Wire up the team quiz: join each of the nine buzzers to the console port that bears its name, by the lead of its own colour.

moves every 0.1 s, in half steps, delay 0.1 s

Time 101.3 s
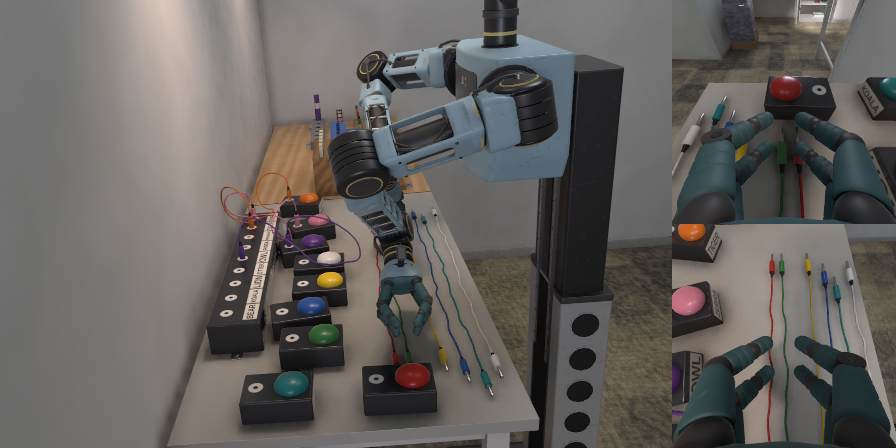C523 R522652629499577563600500501021t519481631i519519631m481519631r481481631e526569657 L524662497501553415400500498022t519519631i519481631m481480631r481519631e508579491

R499484624526500500500e592504563 L504506498
R499494626526500500500e600518555 L504506496
R501506626526500502500e597520545 L504506496500498500500
R501516626526500502500e584518532 L504506496
R499528624524498502500e565514521 L504506496
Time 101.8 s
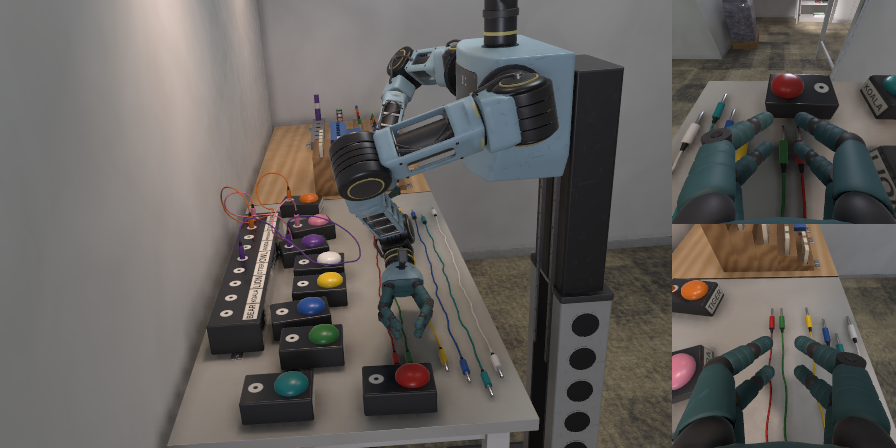C523 R522651658500564576600500501021t519481631i519519631m481519631r481481631e546570671 L525663497502553415400500498022t519519631i519481631m481480631r481519631e508581492

R500540618522498502500e539512511 L502506496
R499552602518498501500e518516503 L502506498
R500558580512498501500 L502506498
R500550552
R502536530
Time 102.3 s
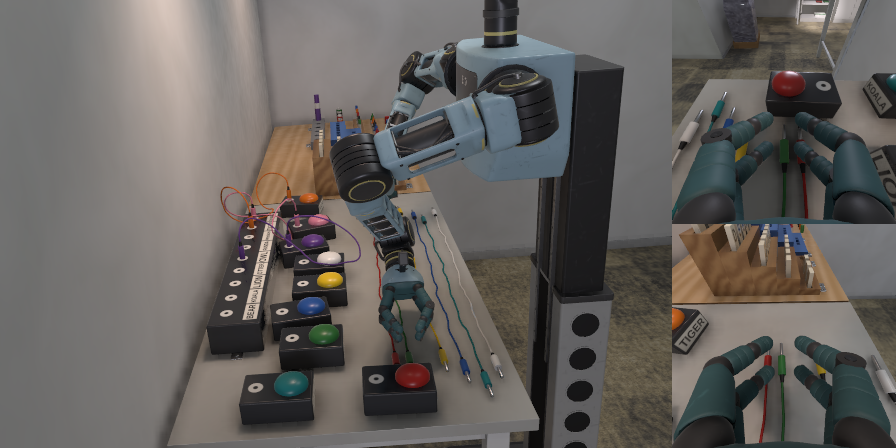C523 R521661682499553585600500501021t519481631i519519631m481519631r481481631e555573673 L525665497502553415400500498022t519519631i519481631m481480631r481519631e508582492

R501520512
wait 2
L502500498
hold
R502502500 L504504498
R506522502500498500500 L506524500
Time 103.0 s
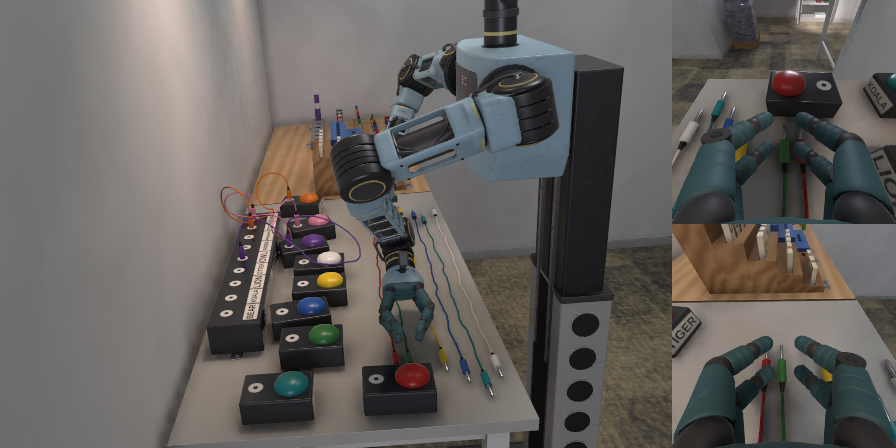C523 R521665685499553585600500502021t519481631i519519631m481519631r481481631e553575673 L525665497502553415400500498022t519519631i519481631m481480631r481519631e508582492

R508540505500496500500 L508544503500498500500
R506542502 L506546502
R504532500 L504534500
R502520498500498500500 L502522500
R498514498e498514496 L500516498
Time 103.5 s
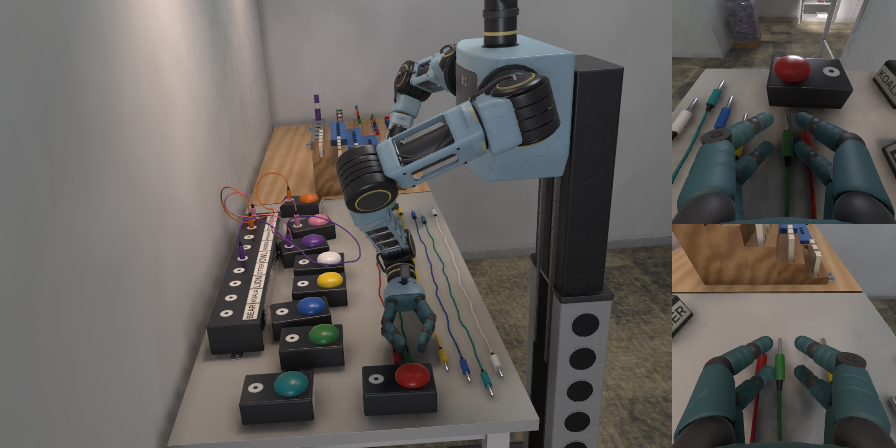C523 R522672686497553585600500503021t519481631i519519631m481519631r481481631e550579671 L526672498503552415400500497022t519519631i519481631m481480631r481519631e511587494

R494510498 L496512498
R494508498 L494508498
R494504498 L494504498
hold
Rr500499500
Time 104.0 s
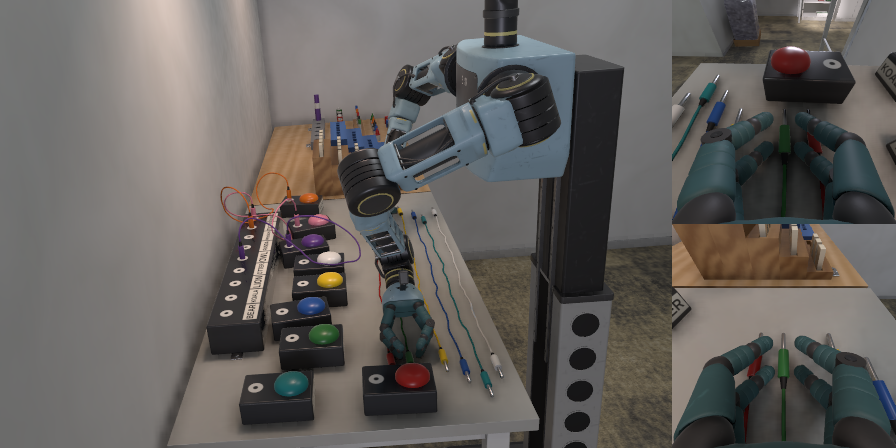C523 R521675686497553585600500504021t519481631i519519631m481519631r481482631e549581670 L525675498503553415400500497022t519519631i519481631m481480631r481519631e511589495

Rt500505500i500494500m500495500r500504500 Lt500496500i500505500m500504500r500496500
hold
Rt500505500i500494500m500495500r500504500 Lt500496500m500504500
Rt500505500i500494500m500494500r500504500 Lt500496500i500505500m500505500r500496500
Rt500505500i500494500m500494500r500504500 Lt500496500i500505500r500496500
